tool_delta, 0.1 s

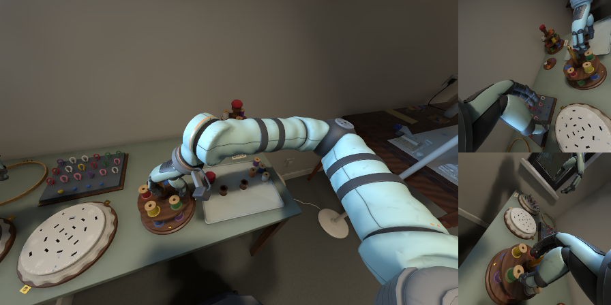R -116 349 197, -1 100 0, -100 -1 7, 40, tips 12 12 105, 20 66 105, 5 65 105. L -390 249 134, 1 100 0, -27 0 -96, 39, tips 12 -13 104, 20 -65 105, 5 -65 105. Base. Head -20 31. Camera 520, 6 71 71, 100 -9 0

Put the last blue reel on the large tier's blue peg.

R475453505500500502501t500499500i500500500m500500500 L500500500500500500501t500500500i500499500m500500500 B500500500
